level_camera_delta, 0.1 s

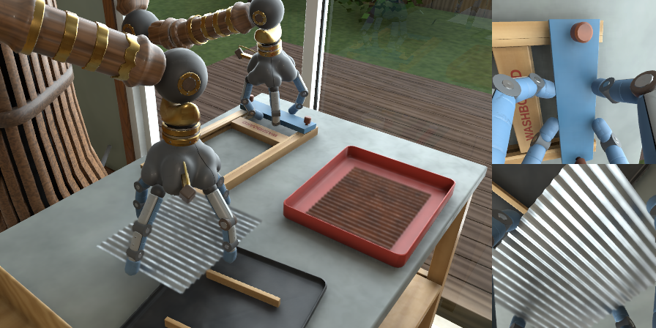R -108 565 666, -4 100 -7, -83 1 56, 177, tips 0 -99 179, 122 0 174, 0 97 179, -123 0 174. L 80 592 1189, 11 98 14, -4 -13 99, 64, tips 0 44 178, 42 -2 177, 3 -40 176, -45 5 177. Base. Camera 638, 0 54 84, 100 0 0

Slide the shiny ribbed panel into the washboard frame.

R474500542499503502485t500530502i493500503m501455500r505500503 L499506501499500501485t500492498i491509497m493508497r510494497
